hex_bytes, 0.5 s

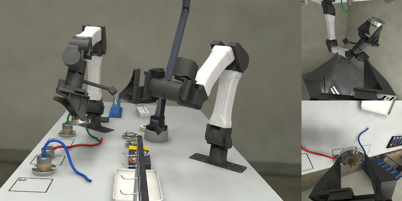R -208 280 1013, -6 89 -44, 36 -39 -84, 69. L -50 185 988, -78 -3 62, -62 -1 -78, 75. Camera 424, 2 19 98, 100 -8 0

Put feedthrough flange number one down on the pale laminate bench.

83F69EAC0BFA6DE819361800800800800800800000
